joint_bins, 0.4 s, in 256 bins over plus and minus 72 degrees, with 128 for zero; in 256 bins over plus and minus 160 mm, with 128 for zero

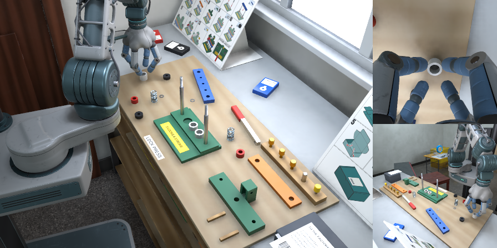R joints -14 -48 28 104 0 49 6, 402 388 64, 0 0 -100, 55 83 0, 37, tips 0 -28 157, 28 0 157, 0 28 158, -28 0 157. Torso joints 540. Base. Camera 217 -793 826, 21 72 -66, 96 -29 -2

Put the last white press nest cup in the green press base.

128 128 133 129 128 121 128 58 128 128 128 128 128 128 128 128 128 128 128 128 128 128 128 128
